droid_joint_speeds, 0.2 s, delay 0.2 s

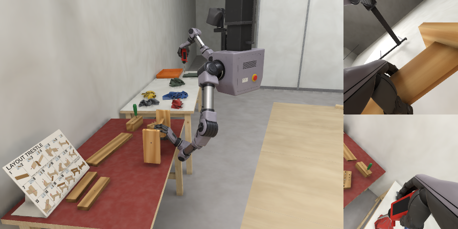R joints 86 -9 52 18 -100 -32, 718 -116 549, 14 -5 -99, 68 74 6, 31, tips -6 20 121, 22 63 123, 5 71 125, -14 78 122, -32 67 109. L joints -35 24 78 -121 -89 154, 254 482 146, 70 72 -1, -2 0 -100, 69, tips 15 -5 124, 25 -91 126, 5 -87 126, -15 -91 121, -38 -95 107. Torso joints 494. Base. Camera -1022 1202 801, 78 -52 -34, -57 -82 -6

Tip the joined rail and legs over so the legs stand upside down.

[0.00, 0.00, 0.00, 0.00, 0.00, 0.00, 0.83, 0.000, 0.000, 0.000, 0.000, 0.000, 0.000, 0.000, 0.000, 0.000, 0.000, 0.000, 0.000, 0.000, -0.001, 0.000, 0.11, -0.07, -0.22, -0.05, 0.00, 0.11, 0.43, 0.000, 0.000, 0.000, 0.000, -0.005, 0.000, 0.000, 0.000, 0.000, 0.000, 0.000, 0.000, 0.000, 0.000, 0.000, 0.000, 0.000, 0.000, 0.00]
